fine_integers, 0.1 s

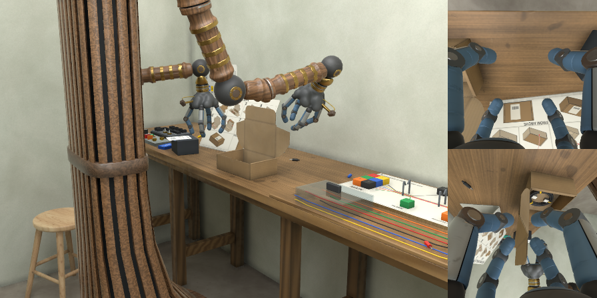R 627 -117 230, -14 58 -81, -85 34 39, 44, tips 0 -32 179, 32 0 179, 0 32 179, -32 0 179. L 452 295 149, 7 0 -100, -75 66 -6, 112, tips 0 66 179, 65 0 179, 0 -65 179, -66 0 179. Base. Camera -645 -1663 594, 51 83 -23, 85 -52 -1
62677,-11667,22979,-14564,24138,8830,4426,0,-3185,17856,3222,15,17891,8,3201,17877,-3183,-9,17899,45175,29458,14861,-12608,28041,-476,11167,0,6581,17918,6539,-20,17852,-20,-6547,17882,-6588,21,17892,0,0,0

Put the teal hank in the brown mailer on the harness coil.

62690,-11654,22985,-14569,24144,8813,4459,0,-3190,17854,3259,14,17906,9,3239,17892,-3220,-8,17914,45298,35404,14768,-12528,28203,-270,11195,0,6572,17849,6556,-30,17850,-22,-6582,17886,-6493,30,17817,4,-10,0
